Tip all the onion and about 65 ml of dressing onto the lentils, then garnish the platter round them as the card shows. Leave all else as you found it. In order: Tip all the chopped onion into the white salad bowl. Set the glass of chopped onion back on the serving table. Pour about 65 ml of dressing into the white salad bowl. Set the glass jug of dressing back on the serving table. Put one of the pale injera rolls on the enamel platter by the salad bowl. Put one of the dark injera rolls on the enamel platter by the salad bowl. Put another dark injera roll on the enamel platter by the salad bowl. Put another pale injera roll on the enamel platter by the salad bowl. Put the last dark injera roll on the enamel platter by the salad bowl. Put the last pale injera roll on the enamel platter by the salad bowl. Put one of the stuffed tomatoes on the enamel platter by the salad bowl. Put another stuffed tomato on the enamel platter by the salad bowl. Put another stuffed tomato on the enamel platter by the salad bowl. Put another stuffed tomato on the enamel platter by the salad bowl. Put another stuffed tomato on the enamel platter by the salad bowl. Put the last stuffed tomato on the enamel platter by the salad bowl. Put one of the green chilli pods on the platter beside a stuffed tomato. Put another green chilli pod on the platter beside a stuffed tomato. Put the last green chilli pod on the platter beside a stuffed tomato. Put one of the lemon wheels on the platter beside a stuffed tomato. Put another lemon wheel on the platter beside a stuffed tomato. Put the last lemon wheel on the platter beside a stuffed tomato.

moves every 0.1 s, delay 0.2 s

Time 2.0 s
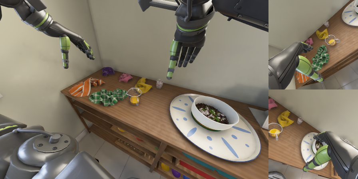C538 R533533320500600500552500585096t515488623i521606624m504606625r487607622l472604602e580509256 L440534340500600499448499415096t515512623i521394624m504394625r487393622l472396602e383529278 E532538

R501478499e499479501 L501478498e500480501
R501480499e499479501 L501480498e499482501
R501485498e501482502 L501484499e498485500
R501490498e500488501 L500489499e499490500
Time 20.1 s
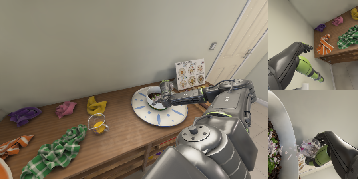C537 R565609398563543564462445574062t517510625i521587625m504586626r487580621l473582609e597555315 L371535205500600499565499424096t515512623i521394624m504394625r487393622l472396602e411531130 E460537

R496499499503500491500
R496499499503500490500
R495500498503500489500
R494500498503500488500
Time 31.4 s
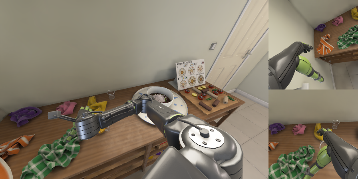C537 R423605310436577494491500600096t515464606i521630607m504631608r487630604l469625583e515589332 L371536205500600499565499424096t515512623i521394624m504394625r487393622l472396602e411531131 E460537

hold
B500501499
B500503492
B500508479
B501515464
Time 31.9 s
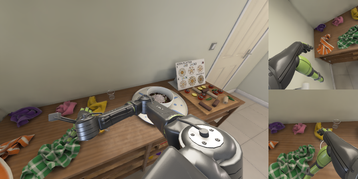C537 R423605310436576494491500600096t515464606i521630607m504631608r487630604l469625583e515590331 L371536205500600499565499424096t515512623i521394624m504394625r487393622l472396602e411531131 E460537

B502521451
B502525441
B503528433
B503530428
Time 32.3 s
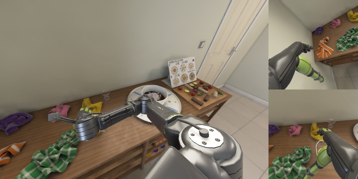C537 R423605310436576494491500600096t515464606i521630607m504631608r487630604l469625583e514590332 L371536205500600499565499424096t515512623i521394624m504394625r487393622l472396602e411531131 E460537

B503531426
B503530429
B503527434
B502523443
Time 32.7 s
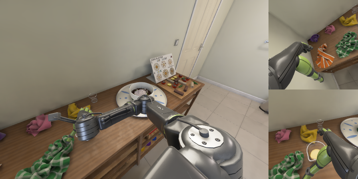C537 R423605310436577494491500600096t515464606i521630607m504631608r487630604l469625583e516590331 L371536205500600499565499424096t515512623i521394624m504394625r487393622l472396602e408531132 E460537

B501519454
B501513468
B501507483
hold
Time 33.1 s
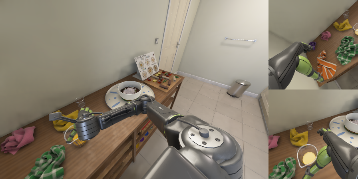C537 R423605310436577494491500600096t515464606i521630607m504631608r487630604l469625583e517590332 L371536205501600499565499424096t515512623i521394624m504394625r487393622l472396602e411531132 E460537

hold
hold
R501499499
hold
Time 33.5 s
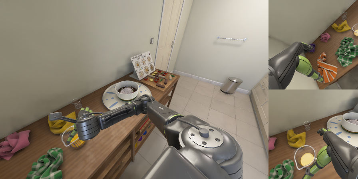C537 R423605310436576494491500600096t515464606i521630607m504631608r487630604l469625583e515590332 L371536205500600499565499424096t515512623i521394624m504394625r487393622l472396602e412531131 E460537

hold
hold
hold
hold
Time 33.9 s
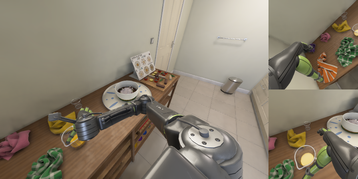C537 R423605310436577494491500600096t515464606i521630607m504631608r487630604l469625583e515590332 L371536205500600499565499424096t515512623i521394624m504394625r487393622l472396602e412531131 E460537

R502509500
R502519500
R502523500
R502520501
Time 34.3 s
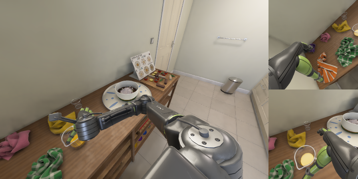C537 R423608310436577494491500600096t515464606i521630607m504631608r487630604l469625583e516592331 L371536205500600499565499424096t515512623i521394624m504394625r487393622l472396602e411531131 E460537

R502512500
R502503500
hold
hold
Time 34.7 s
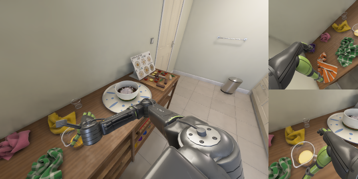C537 R423615310436576494491500600096t515464606i521630607m504631608r487630604l469625583e518595330 L371536205500600499565499424096t515512623i521394624m504394625r487393622l472396602e411531131 E460537

hold
R502499500
R503499500
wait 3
R496505499t500505505i500495505m500495505r500495505l502496505e496499499
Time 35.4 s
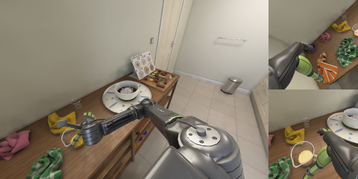C537 R424615310436576494491500600096t515464606i521630607m504631608r487630604l469625583e519595330 L371536205500600499565499424096t515512623i521394624m504394625r487393622l472396602e411531131 E460537

R491511498
R485519497500499500500t500504504i500495504m500494504l501496505
R481524495500498500500t500502502i500494504m500494504r500496504l501495505
R480525495t500502502i500495504m500494504r500495504l501495505
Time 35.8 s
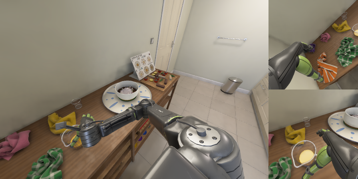C537 R418622309436577493490500599096t515468611i521624612m504625613r487626609l471621589e516596328 L371536205500600499565499424096t515512623i521394624m504394625r487393622l472396602e411531131 E460537

R482522496t500503503m500495504r500495504l501496504e486507490
R486518497t500503502i500496503m500495503r500495504l501497503
R490512498t500503502i500495504m500495504r500495504l500496504
R495506499t500503502i500495504r500495504l500495504
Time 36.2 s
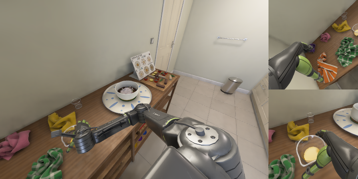C537 R411630308436577493489500599096t515471614i521620615m504619617r487620613l472616593e511600324 L371536205500600499565499424096t515512623i521394624m504394625r487393622l472396602e412531131 E460537

Rt500504502i500499500m500496503r500494504l500495504
R501501498t500504502m500495503r500494504l500495503
Rt500504502i499500499m500495503r500493503l500495503
Rt500504503m500495503r500493503l500495503
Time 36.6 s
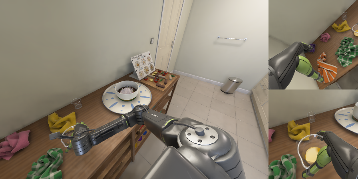C537 R410632307436577493489500599096t515477616i522619616m504613622r487612619l472609599e510600323 L371536205500600499565499424096t515512623i521394624m504394625r487393622l472396602e411531131 E460537

Rt500504503m500495503r500494502l500495504
Rt500504502m500495502r500496501l500497503
Rt500503502m500499500r500494501
Rt500506503r500494500l500497502
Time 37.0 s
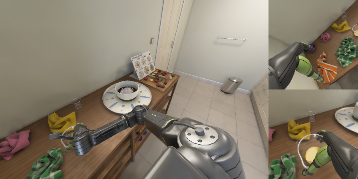C537 R410632307436577493489500599096t515482620i521619616m504608625r487605621l472604603e510600323 L371536205500600499565499424096t515512623i521394624m504394625r487393622l472396602e411531131 E460537

Rr500498500l500496502
Rt500508502i500497501m500498500r500505499l500504498
Rt500522504i500490504m500493501
Rt500535504i500483506m500488502r500502500
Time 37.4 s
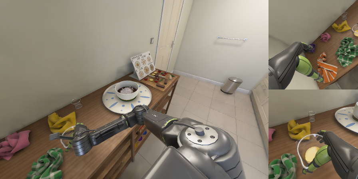C537 R410632307436577493489500599096t515486622i521618616m504609624r487606621l472603603e510600323 L371536205500600499565499424096t515512623i521394624m504394625r487393622l472396602e411531131 E460537

Rt501537502i499482506m500485502r500501500
Rt501531502i499482506m500483502r500496501
Rt501536503i499474509m501475501l500495503
Rr500492502
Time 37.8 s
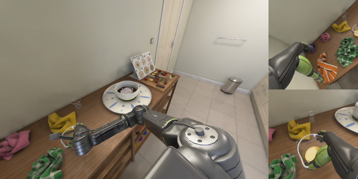C537 R410632307436577493489500599096t515497624i521615617m503608625r487606621l472606601e510600323 L371536205500600499565499424096t515512623i521394624m504394625r487393622l472396602e411531131 E460537

Rt501538502m501475500
Rt501542502m501477500r500495501
Rm501478500r501497501
R501499500
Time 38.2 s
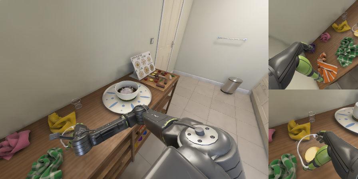C537 R410631307436576493489499599096t516491624i522616618m503607625r487604622l472601604e510600323 L371536205500600499565499424096t515512623i521394624m504394625r487393622l472396602e411531131 E460537

R501491501
R501481501
R502470502e496487508
R506464504500499500500e497483510
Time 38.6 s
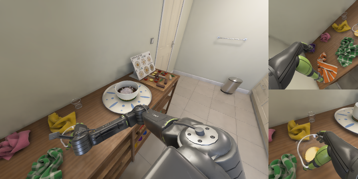C537 R410629307436577493489500599096t515491624i521616618m503607625r487605622l472601604e510599323 L371536205500600499565499424096t515512623i521394624m504394625r487393622l472396602e412531131 E460537

R511462511500499498500e502482512
R514464517e507481514
R518467523501499497500e513480516
R522469526501499496500e518479517
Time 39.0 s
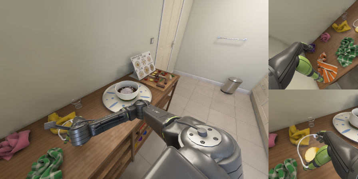C537 R414613313438578492488500599096t515491624i521616618m503607625r487605622l472601604e511592329 L371536205500600499565499424096t515512623i521394624m504394625r487393622l472396602e412531131 E460537

R524471529501499496500e521479516
R525474530501499496500t501542502i498474508m502477500e524481515
R525477532501499496500e526482513
R526480533500499496500e528483511
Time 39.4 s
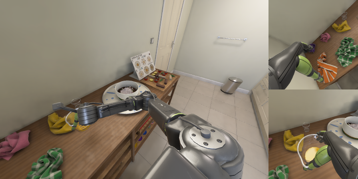C537 R424602325443582493487500599096t515491624i521616618m503607625r487605622l472601604e521584336 L371536205500600499565499424096t515512623i521394624m504394625r487393622l472396602e412531130 E460537

R527483534501499495500e530483510
R528487534501498495500e530485507
R528489535501498495500e531487505
R529492536501499495500e530488503
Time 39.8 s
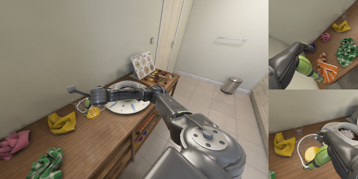C537 R434597338448585492485500599096t515492624i521617618m503607625r487605622l472601604e534577340 L371536205500600499565499424096t515512623i521394624m504394625r487393622l472396602e411531130 E460537

R529494536502499494500e528488502
R528494535502498494500e527489501
R528494535501498495500e525491499
R528495536501499495500e523490499
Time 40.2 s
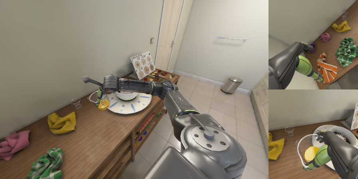C537 R445595354456589492482499598096t515492624i521617618m503607625r487605622l472601604e546572341 L371536205500600499565499424096t515512623i521394624m504394625r487393622l472396602e411531130 E460537

R528495536502499495500
R528495535502499495500
R528494535502499495500
R529495535501499494500
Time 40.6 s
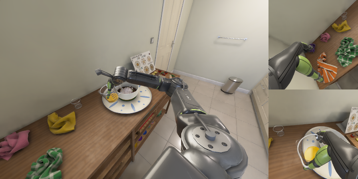C537 R458593371463593493480499598096t515492624i521617618m503607625r487605622l472601604e555568340 L371535205500600499565499424096t515512623i521394624m504394625r487393622l472396602e411531130 E460537

R528494535501498494500
R528494535502498495500
R527494534502499495500
R527495534502499494500t500540502i498475508m502476500r500496501e503492500
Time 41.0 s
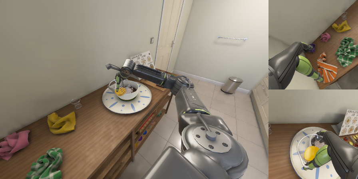C537 R470592387471595494477499597096t515492624i521617618m504607625r487605622l472601604e560566339 L371535205500600499565499424096t515512623i521394624m504394625r487393622l472396602e411531130 E460537

R526496533502499493500e499493501
R526497533502499492500e497495501
R524499531502499491500i499473508e492495503
R523500530503499490500e491495503
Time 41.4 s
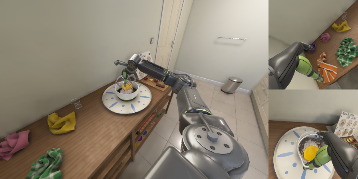C537 R480592400479598495475500597096t515492624i520617618m504607625r487604622l472601604e560564339 L371536205500600499565499424096t515512623i521394624m504394625r487393622l472396602e411531130 E460537

R522501528504500489500e490495503
R522502527504500488500i499475508
R521503526504500487500
R519504525504500486500
